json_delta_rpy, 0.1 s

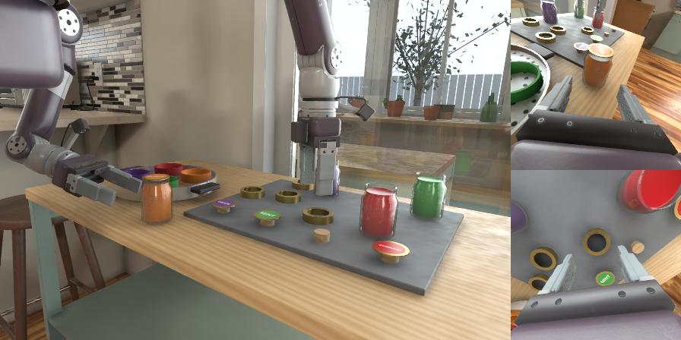R 511 -319 83, 0 -2 -100, -72 -69 1, 74. L 339 16 53, 30 -90 -32, -95 -32 1, 79. Base. Camera -83 -546 245, 83 51 -22, 52 -85 2

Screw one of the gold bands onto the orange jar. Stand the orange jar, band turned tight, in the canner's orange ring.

{"right": {"position": {"x": 1.1, "y": -2.3, "z": -3.0}, "rotation": {"roll": 0.4, "pitch": 0.2, "yaw": -0.2}}}
